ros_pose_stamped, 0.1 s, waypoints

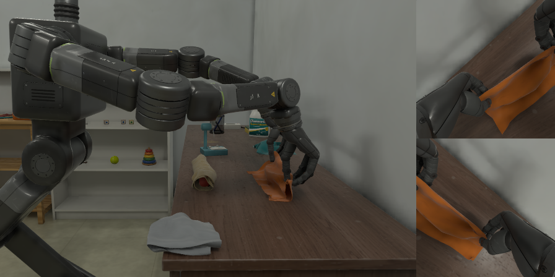R 617 -175 853, -28 3 -96, 96 7 -27, 0, tips 17 40 123, 21 55 125, 4 54 125, -13 49 122, -27 51 109. L 621 23 853, -28 -3 -96, -96 10 28, 0, tips 16 -41 122, 21 -56 125, 4 -55 124, -12 -52 121, -28 -54 109. Base. Camera 374 -993 1108, 4 98 -18, 100 -3 1
right_pose: {position: {x: 0.6175, y: -0.1748, z: 0.8526}, orientation: {x: -0.676, y: -0.723, z: 0.084, w: 0.112}}
right_gripper: {position: 0.0000}
right_thumb: {thumb_x: 0.0168, thumb_y: 0.0400, thumb_z: 0.1233}
right_index: {index_x: 0.0213, index_y: 0.0551, index_z: 0.1252}
right_middle: {middle_x: 0.0043, middle_y: 0.0538, middle_z: 0.1249}
right_ring: {ring_x: -0.0127, ring_y: 0.0493, ring_z: 0.1219}
right_little: {little_x: -0.0272, little_y: 0.0509, little_z: 0.1093}
left_pose: {position: {x: 0.6212, y: 0.0230, z: 0.8533}, orientation: {x: 0.665, y: -0.733, z: -0.084, w: 0.114}}
left_gripper: {position: 0.0000}
left_thumb: {thumb_x: 0.0161, thumb_y: -0.0415, thumb_z: 0.1224}
left_index: {index_x: 0.0209, index_y: -0.0562, index_z: 0.1247}
left_middle: {middle_x: 0.0043, middle_y: -0.0554, middle_z: 0.1245}
left_ring: {ring_x: -0.0124, ring_y: -0.0519, ring_z: 0.1214}
left_little: {little_x: -0.0279, little_y: -0.0538, little_z: 0.1093}
base: {forward: 0.0000, left: 0.0000, turn_left: 0.000}

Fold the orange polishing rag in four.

right_pose: {position: {x: 0.6330, y: -0.1754, z: 0.8411}, orientation: {x: -0.674, y: -0.720, z: 0.099, w: 0.127}}
right_gripper: {position: 0.0009}
right_thumb: {thumb_x: 0.0168, thumb_y: 0.0570, thumb_z: 0.1163}
right_index: {index_x: 0.0203, index_y: 0.0444, index_z: 0.1211}
right_middle: {middle_x: 0.0042, middle_y: 0.0502, middle_z: 0.1230}
right_ring: {ring_x: -0.0127, ring_y: 0.0498, ring_z: 0.1217}
right_little: {little_x: -0.0271, little_y: 0.0509, little_z: 0.1093}
left_pose: {position: {x: 0.6362, y: 0.0226, z: 0.8417}, orientation: {x: 0.666, y: -0.733, z: -0.082, w: 0.111}}
left_thumb: {thumb_x: 0.0170, thumb_y: -0.0550, thumb_z: 0.1166}
left_index: {index_x: 0.0203, index_y: -0.0476, index_z: 0.1216}
left_middle: {middle_x: 0.0045, middle_y: -0.0522, middle_z: 0.1235}
left_little: {little_x: -0.0277, little_y: -0.0546, little_z: 0.1093}
base: {forward: 0.0003, left: 0.0000, turn_left: 0.000}
